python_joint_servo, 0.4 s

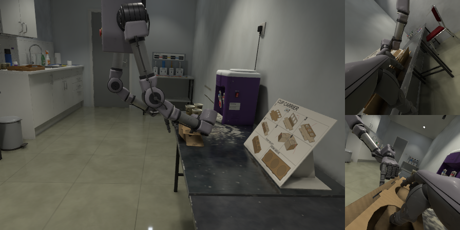R joints 10 4 56 -111 83 80, 396 -56 786, -16 46 -87, 17 88 43, 54, tips 17 1 125, 25 96 127, 5 44 74, -11 40 66, -27 38 59. L joints -14 1 76 -104 60 61, 329 39 753, 26 -39 -88, -21 87 -45, 71, tips 15 12 123, 26 -105 124, 5 -44 74, -11 -40 66, -27 -37 60. Torso joints 521. Base. Camera -81 -1243 1192, 29 93 -25, 96 -28 5
right.servo_j([0.172, 0.074, 0.973, -1.932, 1.450, 1.401])
right.gripper.move(0.054)
right.move_thumb(0.017, 0.001, 0.125)
right.move_index(0.025, 0.096, 0.127)
right.move_middle(0.005, 0.044, 0.074)
right.move_ring(-0.011, 0.040, 0.066)
right.move_little(-0.027, 0.038, 0.059)
left.servo_j([-0.253, 0.011, 1.321, -1.818, 1.047, 1.062])
left.gripper.move(0.071)
left.move_thumb(0.015, 0.012, 0.123)
left.move_index(0.026, -0.105, 0.124)
left.move_middle(0.005, -0.044, 0.074)
left.move_ring(-0.011, -0.040, 0.066)
left.move_little(-0.027, -0.037, 0.060)
torso.move(0.521)
base.move(0.000, 0.000, 0.000)

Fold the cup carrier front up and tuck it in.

right.servo_j([0.179, 0.067, 0.892, -1.894, 1.440, 1.326])
right.gripper.move(0.061)
right.move_thumb(0.011, -0.007, 0.123)
right.move_index(0.026, 0.100, 0.126)
right.move_middle(0.005, 0.043, 0.074)
right.move_little(-0.027, 0.038, 0.060)
left.servo_j([-0.240, 0.007, 1.364, -1.908, 1.062, 1.179])
left.gripper.move(0.072)
left.move_thumb(0.014, 0.012, 0.123)
left.move_ring(-0.011, -0.040, 0.067)
torso.move(0.520)
